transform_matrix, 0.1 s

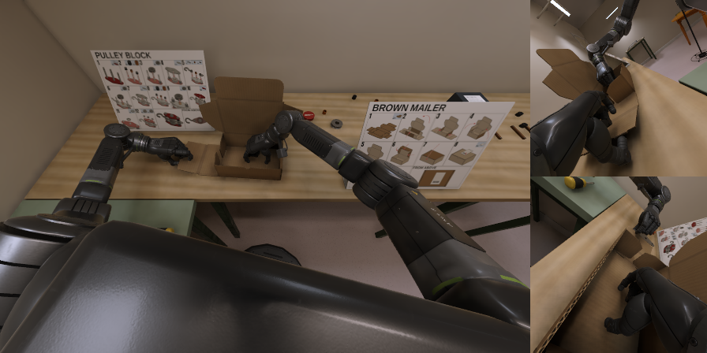R 445 145 17, 0 0 -100, -17 98 0, 38, tips 15 10 124, 15 83 125, 7 43 74, -10 40 66, -22 39 60. L 370 414 22, 11 -44 -89, -21 86 -46, 29, tips 16 -16 107, 16 -77 108, 6 -43 74, -9 -40 66, -21 -39 59. Base. Head 14 59. Camera 53 19 594, 49 12 -86, 24 -97 0
right matrix: -0.985 -0.173 0.004 0.445 -0.173 0.985 0.005 0.145 -0.005 0.004 -1.000 0.017; gripper: 0.038; thumb: 0.015 0.010 0.124; index: 0.015 0.083 0.125; middle: 0.007 0.043 0.074; ring: -0.010 0.040 0.066; little: -0.022 0.039 0.060
left matrix: -0.971 -0.212 0.110 0.370 -0.239 0.864 -0.442 0.414 -0.002 -0.456 -0.890 0.022; gripper: 0.029; thumb: 0.016 -0.016 0.107; index: 0.016 -0.077 0.108; middle: 0.006 -0.043 0.074; ring: -0.009 -0.040 0.066; little: -0.021 -0.039 0.059
base: 0.000 0.000 0.000
head: 0.238 1.038

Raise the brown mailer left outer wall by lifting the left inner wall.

right matrix: -0.986 -0.167 -0.002 0.444 -0.167 0.986 -0.004 0.139 0.003 -0.004 -1.000 -0.005; gripper: 0.042; thumb: 0.017 0.008 0.124; index: 0.014 0.087 0.125; little: -0.021 0.039 0.059
left matrix: -0.971 -0.197 0.135 0.371 -0.239 0.791 -0.563 0.408 0.004 -0.579 -0.815 0.033; gripper: 0.028; thumb: 0.016 -0.016 0.106; index: 0.016 -0.078 0.108; middle: 0.006 -0.044 0.074; ring: -0.010 -0.041 0.065; little: -0.021 -0.039 0.060
head: 0.238 1.036
